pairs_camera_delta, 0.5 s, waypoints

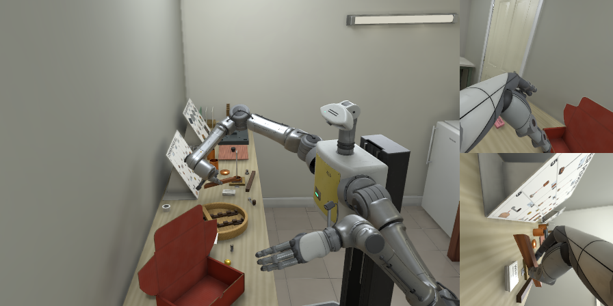R -58 144 1957, 58 49 65, -49 -43 76, 7, tips 16 34 134, 17 65 135, 7 48 68, -11 47 60. L 116 270 1046, -77 35 53, 55 -4 83, 104, tips 9 10 133, 25 -112 135, 6 -113 135, -11 -113 131. Base. Camera 948, -2 -93 -37

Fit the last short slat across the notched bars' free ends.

R: position x=+26 y=+23 z=-71 rotation rx=-1.4 ry=+31.5 rz=+11.8 grip=-7 thumb thumb_x=+1 thumb_y=+13 thumb_z=-4 index index_x=+2 index_y=-12 index_z=-4 middle middle_x=+0 middle_y=+0 middle_z=+0 ring ring_x=+0 ring_y=-1 ring_z=+0 | L: position x=+0 y=+0 z=+0 rotation rx=+0.0 ry=+0.0 rz=+0.1 | base forward=+0 left=+0 turn_left=+0.0
